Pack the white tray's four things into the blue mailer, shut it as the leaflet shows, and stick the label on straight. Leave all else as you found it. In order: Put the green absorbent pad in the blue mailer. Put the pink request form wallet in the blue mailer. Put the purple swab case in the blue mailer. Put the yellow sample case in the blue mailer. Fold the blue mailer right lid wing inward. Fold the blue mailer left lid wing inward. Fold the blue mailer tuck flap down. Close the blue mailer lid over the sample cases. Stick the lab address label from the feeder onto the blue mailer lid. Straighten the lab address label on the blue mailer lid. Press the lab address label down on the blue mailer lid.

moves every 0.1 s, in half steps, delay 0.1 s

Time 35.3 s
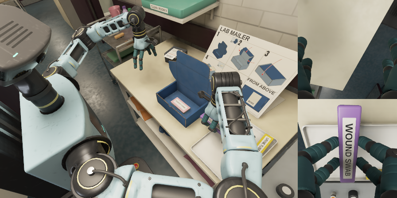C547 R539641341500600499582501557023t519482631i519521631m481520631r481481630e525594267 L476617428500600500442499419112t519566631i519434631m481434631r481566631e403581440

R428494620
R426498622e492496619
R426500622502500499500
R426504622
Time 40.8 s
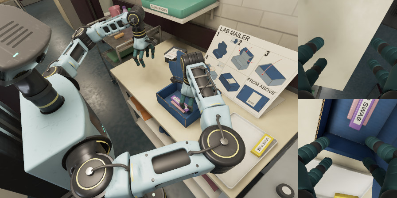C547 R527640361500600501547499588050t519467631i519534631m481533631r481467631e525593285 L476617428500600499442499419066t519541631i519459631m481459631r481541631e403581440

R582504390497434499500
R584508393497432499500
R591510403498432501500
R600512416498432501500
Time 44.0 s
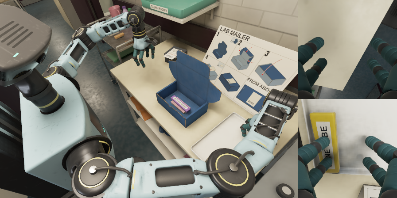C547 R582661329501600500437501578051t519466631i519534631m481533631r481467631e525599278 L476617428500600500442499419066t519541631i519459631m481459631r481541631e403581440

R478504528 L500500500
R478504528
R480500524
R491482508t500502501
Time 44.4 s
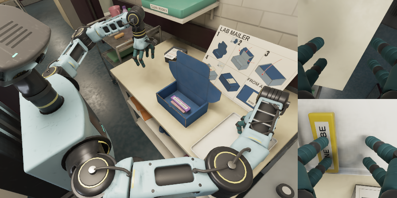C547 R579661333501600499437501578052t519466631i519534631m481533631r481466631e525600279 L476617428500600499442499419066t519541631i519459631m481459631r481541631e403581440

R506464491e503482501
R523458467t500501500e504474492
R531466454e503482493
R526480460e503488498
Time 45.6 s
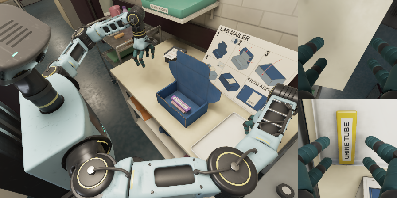C547 R583656328500600500438500578050t519467631i519534631m481533631r481467631e525597278 L476617428500600499442499419066t519541631i519459631m481459631r481541631e403581440

R498538497
R498532497
R498528497
R497520499
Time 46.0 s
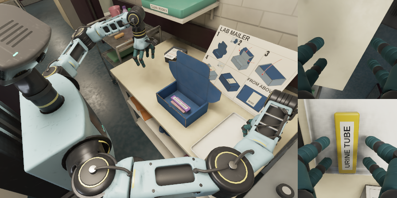C547 R584663327500600500438500578050t519467631i519534631m481533631r481467631e524600279 L476617428500600499442499419066t519541631i519459631m481459631r481541631e403581440

hold
R497502499
hold
hold
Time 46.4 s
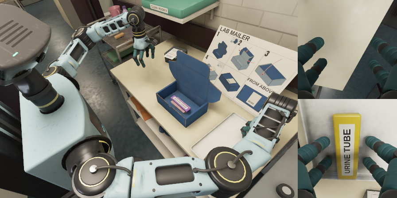C547 R584665327500600500438500578050t519467631i519534631m481533631r481467631e524600279 L476617428500600499442499419066t519541631i519459631m481459631r481541631e403581440

Rt500505500i500495500m500495500r500505500
hold
Rt500505500i500495500m500495500r500505500
Rt500505500i500494500m500495500r500505500
Rt500505500i500494500m500495500r500505500
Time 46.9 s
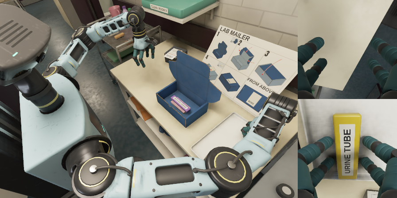C547 R584665327500600500438500578038t519474631i519528632m481527631r481472631e524600279 L476617428500600499442499419066t519541631i519459631m481459631r481541631e403581440

Rt500505500i500494500m500495500r500505500
Rt500505500i500494500m500495500r500505500
Rt500503500i500494500m500495500r500505500
Rt500500499i500499499m500499500r500505500
Rt500504499i500493498m500494499r500505499
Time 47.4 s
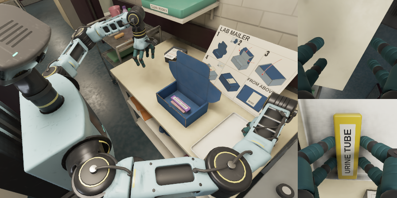C547 R584665327500600500438500578031t519477632i519524632m481524632r481476631e524600279 L476617428500600499442499419066t519541631i519459631m481459631r481541631e403581440

Rt500509497i500486495m500488496r500511496
Rt500513496i500481493m500482493r500516494
Ri500482494m500482494
Rt500511497m500483494
Rm500484495
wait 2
R497492499
R496482498
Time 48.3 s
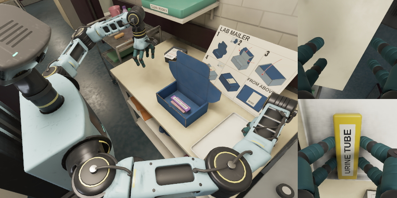C547 R584665327500600500438500578029t519478631i519523631m481522631r481478631e524600279 L476617428500600499442499419066t519541631i519459631m481459631r481541631e403581440

R489454498500496500500
R478428496500492500500
R449414494500478500500e502462440
R420416490500466500500e499464421
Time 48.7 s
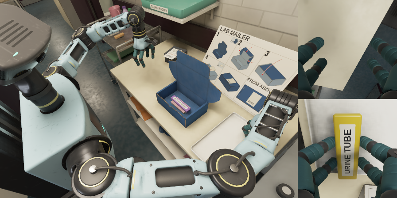C547 R581655327501600500434501575029t519478631i519523631m481522631r481478631e525597273 L476617428500600499442499419066t519541631i519459631m481459631r481541631e403581440

R393430486500454500500
R377442487499446503500
R371454504499440503500
R373462527498438504500
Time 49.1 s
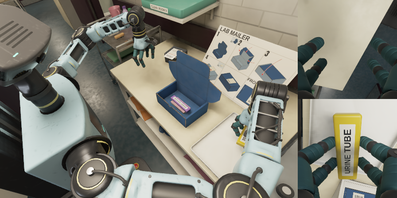C547 R564646326502600500418501557029t519478631i519523631m481522631r481478631e523593259 L476617428500600499442499419066t519541631i519459631m481459631r481541631e403581440

R384474558499438503500
R398484585498438504500
R408492602499440503500
R415494609499440503500e510500592
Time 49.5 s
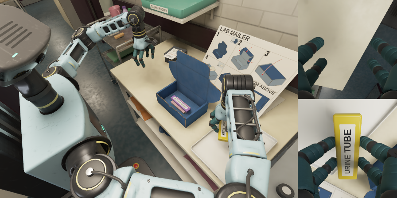C547 R546641336501600500403501523029t519478631i519523631m481522631r481478631e525593265 L476617428500600499442499419066t519541631i519459631m481459631r481541631e403581440

R416496611501442502500e505496596
R417496613501442502500e499492605
R419498612501442502500
R422500612500442500500
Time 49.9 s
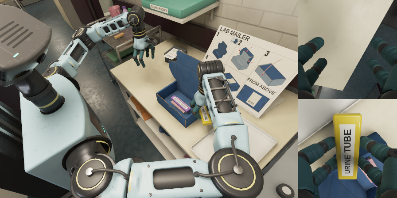C547 R532641356500600500401500489029t519478631i519523631m481522631r481478631e525592282 L476617428500600500442499419066t519541631i519459631m481459631r481541631e403582440

R423504614502444499500
R425508613503444501500
R433510600503450501500
R446508581503458501500
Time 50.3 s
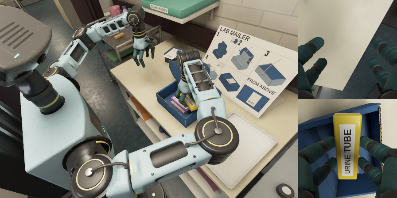C547 R519642375500600499410500456029t519478631i519523631m481522631r481478631e520592301 L476617428500600499442499419066t519541631i519459631m481459631r481541631e403581439

R466506550502474499500
hold
R495500503
hold
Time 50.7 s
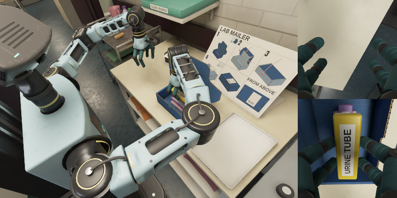C547 R514643384500600499418500443029t519478631i519523631m481522631r481478631e517593308 L476617428500600499442499419066t519541631i519459631m481459631r481541631e403581440

hold
hold
hold
hold
R501498497
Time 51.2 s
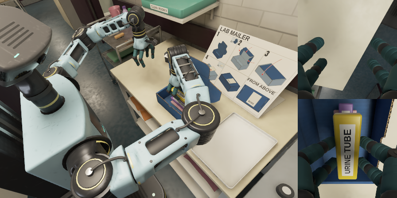C547 R514643384500600500418500443029t519478631i519523631m481522631r481478631e517593308 L476617428500600499442499419066t519541631i519459631m481459631r481541631e403582440

R502498496
hold
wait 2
R502520499
R502542499
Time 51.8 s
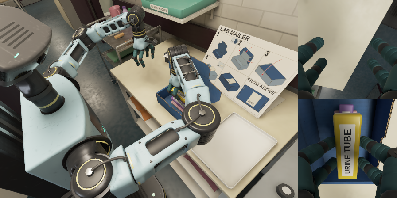C547 R514643384500600500417500444029t519478631i519523631m481522631r481478631e517593307 L476617428500600499442499419066t519541631i519459631m481459631r481541631e403582440

R503560501e496524501
R503564501e495524503
R502556499e496522501
R501542497e497518502
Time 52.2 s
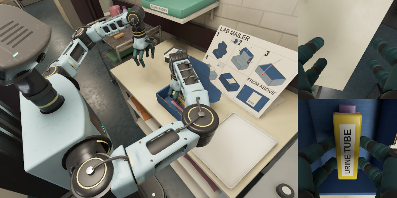C547 R515654385500600500417500444029t519478631i519523631m481522631r481478631e516597308 L476617428500600499442499419066t519541631i519459631m481459631r481541631e403581440

hold
R499508498
R499502498
hold
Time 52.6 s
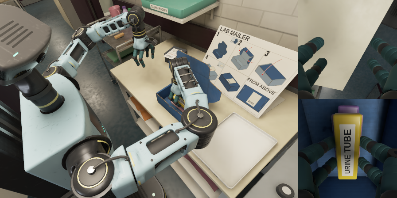C547 R515657385500600500417500443029t519478631i519523631m481522631r481478631e516598308 L476617428500600499442499419066t519541631i519459631m481459631r481541631e403581440

hold
hold
Rt500505499i500491498m500491498r500508498 Lt500488500i500512500m500512500r500488500
Rt500499500i500499500m500499500r500499500
Rt500498500i500502500m500502500r500498500 Lt500488500i500512500m500512500r500488500
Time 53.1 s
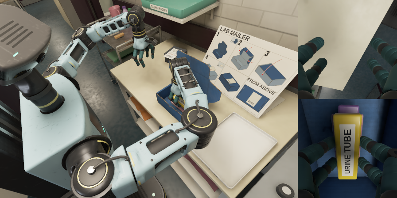C547 R515657385500600500417500443030t519477631i519523631m481523631r481477631e516598308 L476617428500600499442499419051t519533631i519466631m481466631r481534631e403581440

Rt500496500i500504500m500504500r500496500 Lt500488500i500512500m500512500r500488500
Rt500495500i500506500m500506500r500495500 Lt500499500i500502500m500502500r500498500
Rt500495500m500506500r500495500 Lt500495499i500507499m500507499r500492499
Rm500504500r500497500 Lt500496500i500505500m500505500r500495500
